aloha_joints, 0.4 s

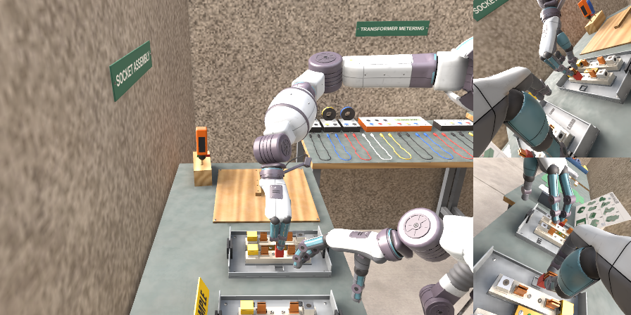R joints 106 16 -106 86 109 -40 -32, 667 188 949, 0 -1 -100, -1 100 -1, 0, tips 21 45 153, 24 70 155, 9 56 78. L joints 62 89 -70 131 25 -26 49, 557 346 971, 31 -4 -95, -84 45 -30, 119, tips 22 14 152, 30 -130 154, 6 -130 154. Torso joints 515. Base. Camera 698 1068 1592, 9 -91 -41, -100 -9 -1
[1.084, 1.559, -1.226, 2.284, 0.442, -0.455, 0.863, 1.00, 0.022, 0.014, 0.152, 0.030, -0.130, 0.154, 0.006, -0.130, 0.154, 1.855, 0.280, -1.857, 1.496, 1.906, -0.698, -0.561, 0.00, 0.021, 0.045, 0.153, 0.024, 0.070, 0.155, 0.009, 0.056, 0.078, 0.515, 0.000, 0.000, 0.000]

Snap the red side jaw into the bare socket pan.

[1.084, 1.561, -1.227, 2.283, 0.440, -0.451, 0.865, 1.00, 0.021, 0.014, 0.152, 0.030, -0.130, 0.154, 0.006, -0.130, 0.154, 1.795, 0.246, -1.835, 1.432, 1.927, -0.728, -0.691, 0.00, 0.022, 0.052, 0.151, 0.025, 0.064, 0.153, 0.009, 0.056, 0.078, 0.515, 0.000, 0.000, 0.000]
